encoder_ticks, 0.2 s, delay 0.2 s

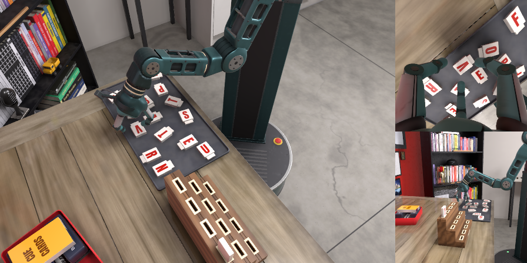R joints 56 16 96 7 -72 147, 320 -401 821, -15 -21 -97, -88 48 3, 62, tips 0 -39 153, 34 20 153, -34 20 153. Torso joints 664. Base. Camera 920 -97 1587, -60 -9 -79, -13 99 -1
2690,2229,3142,2130,1226,3717,62,0,-39,153,34,20,153,-34,20,153,664,0,0,2048

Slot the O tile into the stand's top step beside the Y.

2915,2256,3072,2279,1205,3715,62,0,-39,153,35,20,153,-34,20,153,664,0,0,2048
